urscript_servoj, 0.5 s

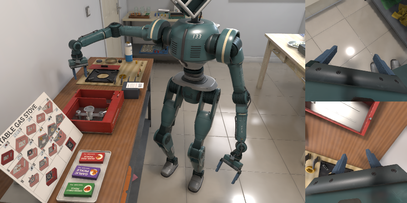R joints 53 88 -61 76 90 -82 105, 367 -623 952, 0 -1 -100, 89 -46 1, 58. L joints -11 18 -1 34 -63 25 -123, 223 370 469, 51 -17 -84, -35 -94 -2, 110. Torso joints 434. Base. Camera 1271 522 1618, -71 -46 -53, -54 84 -1
servoj([0.9311, 1.5297, -1.0598, 1.3241, 1.5689, -1.4346, 1.8319]) # right
rq_move(121) # right
servoj([-0.1844, 0.3178, -0.0155, 0.5890, -1.1056, 0.4375, -2.1500]) # left
rq_move(0) # left
set_torso([0.434])
set_base([0.000, 0.000, 0.0000])

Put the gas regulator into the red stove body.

servoj([0.8800, 1.6859, -1.0964, 1.2632, 1.6963, -1.3905, 1.3487]) # right
servoj([-0.1837, 0.3181, -0.0165, 0.5885, -1.1062, 0.4369, -2.1486]) # left
set_base([0.000, 0.000, 0.0001])
